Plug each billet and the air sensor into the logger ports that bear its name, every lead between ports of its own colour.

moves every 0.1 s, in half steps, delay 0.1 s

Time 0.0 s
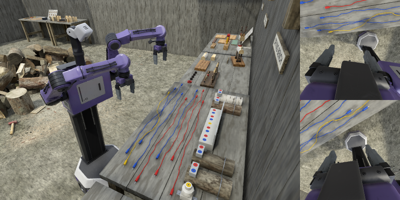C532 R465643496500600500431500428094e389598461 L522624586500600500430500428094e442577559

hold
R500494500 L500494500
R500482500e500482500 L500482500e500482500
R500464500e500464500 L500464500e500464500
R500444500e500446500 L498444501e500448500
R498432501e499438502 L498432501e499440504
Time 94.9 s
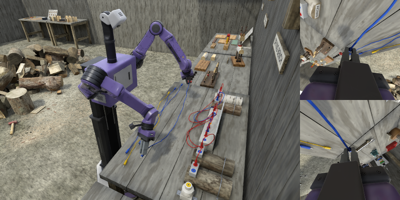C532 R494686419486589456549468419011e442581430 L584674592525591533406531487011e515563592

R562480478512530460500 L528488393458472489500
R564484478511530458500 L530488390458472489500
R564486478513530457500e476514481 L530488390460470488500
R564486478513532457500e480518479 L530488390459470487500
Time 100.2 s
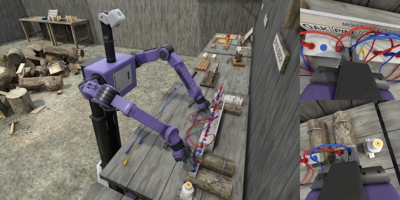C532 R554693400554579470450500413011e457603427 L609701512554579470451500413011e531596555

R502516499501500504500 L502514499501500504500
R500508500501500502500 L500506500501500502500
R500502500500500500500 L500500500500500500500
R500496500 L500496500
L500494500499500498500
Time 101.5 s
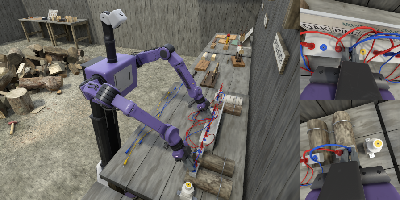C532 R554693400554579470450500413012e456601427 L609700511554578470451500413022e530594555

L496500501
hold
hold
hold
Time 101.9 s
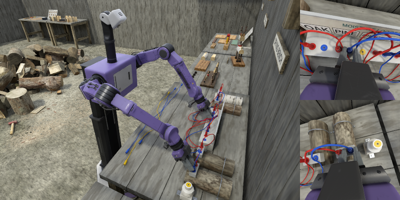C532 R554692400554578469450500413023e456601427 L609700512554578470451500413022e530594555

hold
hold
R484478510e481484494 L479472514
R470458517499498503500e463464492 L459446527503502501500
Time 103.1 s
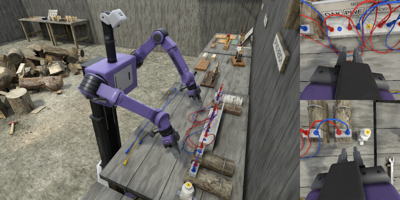C532 R534678409539587471474480406023e440587425 L589685534542589484435517426025e519570569

R429500522486468539500e477486502 L458504591536524513500
R429506521486470539500e484486503 L460506592537526515500
R431512520486470539500 L459508590536524513500e497486535
R431514520486470539500 L461508590536524513500e495486527
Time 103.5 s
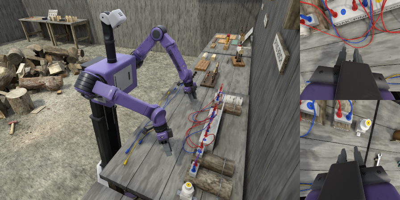C532 R522679412525592469496469405026e437585425 L582685549533594497424525440025e518567575

R433514519486468539500 L459508590536524513500
R433514519485468537500 L459508590536524513503
R431516520485470537500 L461506590536524513500
R433514519485470537503 L461508590536524513500
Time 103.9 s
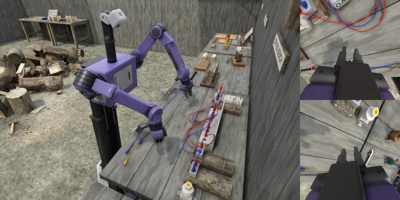C532 R511681415512593464519462409026e436582427 L576687563527596511415529457028e517565578

R433514521486470539500e506486513 L461508590536524513500
R434514519486470539500 L461506588536524513500
R434514519486470539500 L461506588536524511500
R434514519485470537500 L460506586536524511500
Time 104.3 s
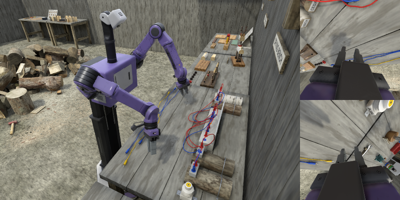C532 R501683418500590457542461418029e437580429 L569688577523594526408530475028e515565577

R433516521485470537500 L461506588536524511500
R433516521485470537500e520490516 L461508588536524513500
R435514520485470537500 L461506588536524513500
R435514520486470539500 L461508588536524513503
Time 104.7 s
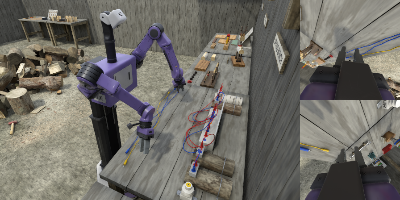C532 R490686421490585449563465430029e440578432 L563689591522589541404527493028e513565571

R435514520486470539500 L460506586536524513500
R435516520486470539503 L462506585536524511500
R437518520487470536500e537502521 L462506585536524511500e498536433
R438520522487470536500e541506522 L462508585536524511500e505540441
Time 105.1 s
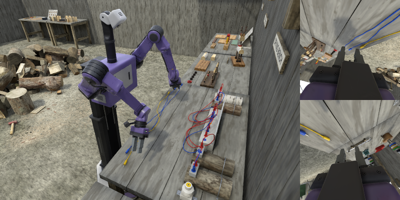C532 R480688424482578440580475445032e446577436 L556690605522581555403519511031e512569561

R439522519487470536500e550512523 L460510586536524513500e515546450
R441526520485468537500e560518528 L462512585536524513500e526552459
R443534520485470537500e571530528 L464522586536522513500e544558474
R445544519487472534500 L466532586534522512500e564564497
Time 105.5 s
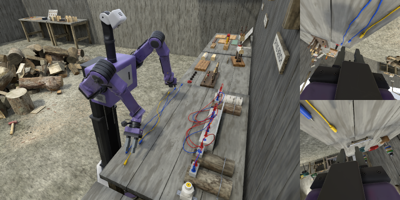C532 R470693427479569430591489461032e455579440 L550692619525570567404509527031e516577554

R457554515490478527500 L470548572526518508500e573574509
R469556513492484520500 L473558556519514506500e571580509
R484552508496490512500 L480560534511508502500e556576504
R492542503 L489552517
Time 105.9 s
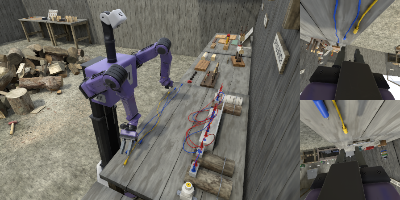C532 R464701429478562424596499471032e466588444 L545700629528562573406500535031e527589555

R498528501 L495534504
L498518501
hold
hold
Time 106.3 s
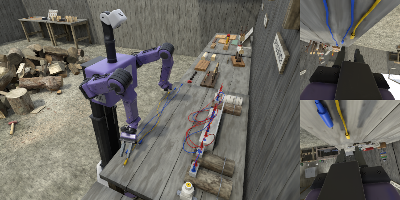C532 R464705429478561424596500472032e468592444 L545705629528562573407500536031e530594555

hold
hold
R500520500500502500494 L497518499500502500495
R500538500500502500491 L497538499500502500491
R501552502 L497552499
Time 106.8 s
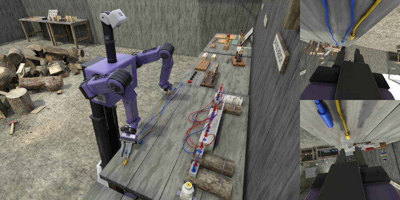C532 R464707429478562424596500471023e469594444 L544707629529562573407500536022e531596555

R503552501500502500500 L500554500500502500500
R501546502 L500548500
R500536500e511536494 L498538501
R498524501e506524494
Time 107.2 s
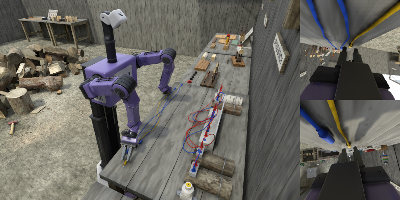C532 R464714429477561425596500471023e473601445 L545714629529562573407500537022e535604555

hold
L500508500
R501502502500500500477 L500508500499500503478
hold
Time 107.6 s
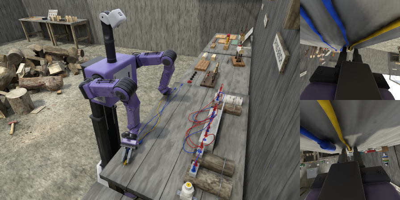C532 R464716429477561424596500471023e474603444 L545715629530561573407501537018e535605555

hold
hold
hold
hold
R502478499 L496470501497498503500
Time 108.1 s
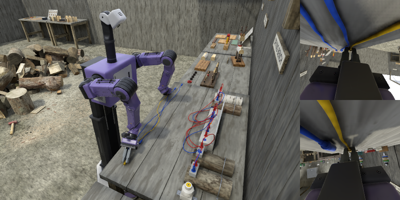C532 R464716429477561424596500471012e474603444 L545715629530561573407501537011e535606555

R502456499501502497500 L498434501494496502500
R502430499504506492500 L509394497489492500500
R499420498506514485500e439414483 L522374490483488495500
R504418494507520477500e421410474 L535374479476484491500e409350523
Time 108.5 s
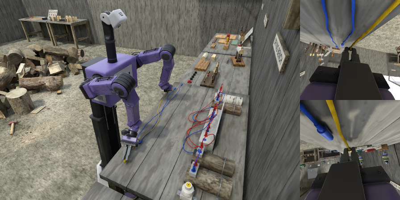C532 R464706429477564427594496467012e469593443 L547700629527566570406504533011e529590557

R511424488509526471500 L545382465469480490500e397364527
R520430485510528467500 L544398451466478488500e399374550
R527438480511530464500 L536410434464476489500e405382586
R534444476512532462500 L521428421463476490500e416396612
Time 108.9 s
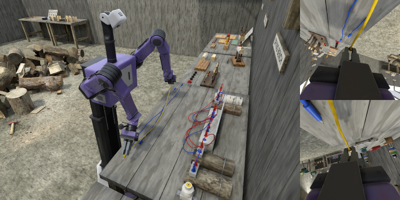C532 R467694427478572434586482452012e454580438 L553683621524576561403515519011e513568564

R537448472512532462500 L510442412461476490500e426418615
R542456468512532462500 L508458406463476490500e444444600
R547462465513532464500 L516470401463476490500e462466581
R552468461511532464500 L528480397463476492500e484482565
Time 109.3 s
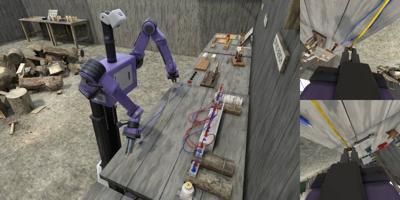C532 R474687422483581444570470436012e439575433 L555676606522585547403524502011e502557580

R556474461511532464500 L537486394463476492500e500494549
R558478461510530463500 L543490392463476490500e511500538
R558482461512530462500 L545490393463476490500
R558484459512530462500 L547490392463476490500
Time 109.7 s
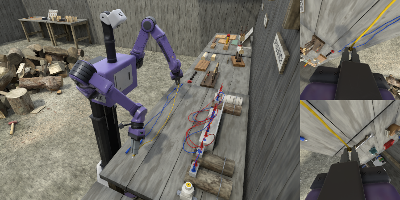C532 R483684416491587452551462423012e431576430 L562674589522592532405528484011e502556587

R558486459512532462500 L547490392464476489500
R558488459512532462500 L547490391464476487500
R560490460512532462500e480524479 L547490391464476487500
R560490460512532462500e482526479 L547490391462476488500
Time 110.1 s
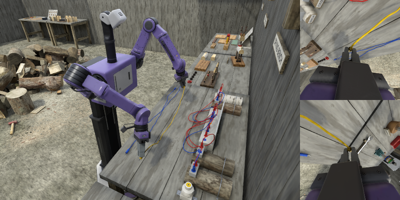C532 R492682410500591458531460414012e427579427 L569673574524595519410529468011e506557588

R560490460510532463500e486526479 L547490391463476490500
R560490460510532463500 L547490392463476490500
R560490460510530463500 L547490391463476490500
R562490459512530462500 L547490391462476488500
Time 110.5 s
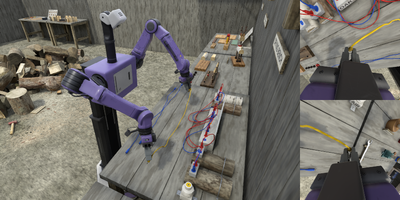C532 R503680403514592463504463407012e426583424 L578671554529596501418526448011e510560586

R562490459512530462500 L547490391462476488500
R560490460512532462500 L547490391462476488500
R560490460512532462500e504524486 L547490391462476488500
R562490459512532462500 L547490391464476487500
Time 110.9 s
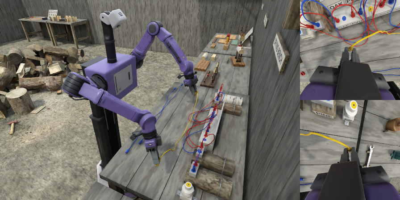C532 R512679397525591466483470406012e426586422 L585669539536593488427520435011e513563581

R562492459512530462500 L547494391464478487500
R564494459510530463500 L547500391464476487500
R564498459510532463500 L549510390464478489500
R567502460510532463500e530522494 L547528392464478489500
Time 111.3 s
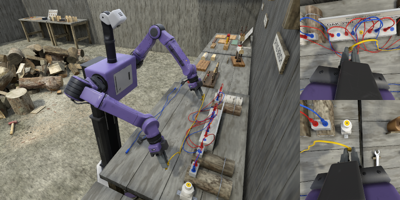C532 R522678391537587467462482409012e429589421 L593669521544586475437510423011e516567572

R568504459512530462500 L546548399469480490500
R568512459510526467500 L538576415476484491500
R568520459509522471500 L528598433483490493500
R560530464506516481500 L517606458
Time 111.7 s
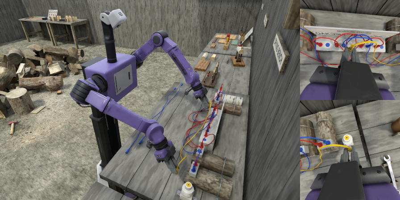C532 R533680384548581465446496416012e436593420 L600679507551580468446501416011e521578559

R548534475 L510602480
R535532484500504494500 L504584494
R522528490 L500566500
R513518494 L496540501
